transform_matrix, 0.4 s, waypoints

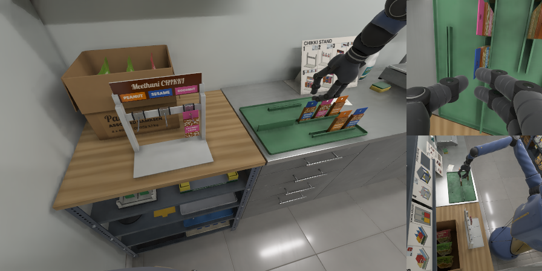R 895 -246 173, 27 17 -95, -80 -50 -32, 9, tips 0 -20 177, 15 11 178, -15 11 178. Base. Camera 135 19 553, 68 23 -70, 31 -95 -1
matrix: 0.530 -0.805 0.268 0.895 -0.848 -0.500 0.174 -0.246 -0.006 -0.319 -0.948 0.173; gripper: 0.009; thumb: 0.000 -0.020 0.177; index: 0.015 0.011 0.178; middle: -0.015 0.011 0.178
base: 0.000 0.000 0.000

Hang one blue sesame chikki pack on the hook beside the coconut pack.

matrix: 0.527 -0.804 0.275 0.906 -0.850 -0.499 0.171 -0.259 0.000 -0.323 -0.946 0.149; gripper: 0.008; index: 0.015 0.010 0.178
base: 0.000 0.000 -0.001
